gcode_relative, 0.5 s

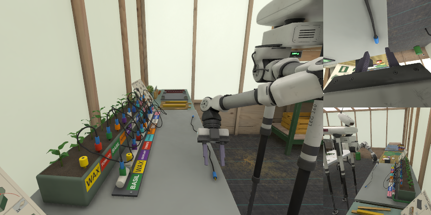R 518 265 57, 3 65 -76, -100 3 -1, 45. Base. Camera 655 771 413, 9 -95 -28, -100 -9 -2

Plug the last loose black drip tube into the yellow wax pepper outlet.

G91 G1 X-1.1 Y-1.9 Z-14.1 A3.2 B0.0 C-2.9 S46.2
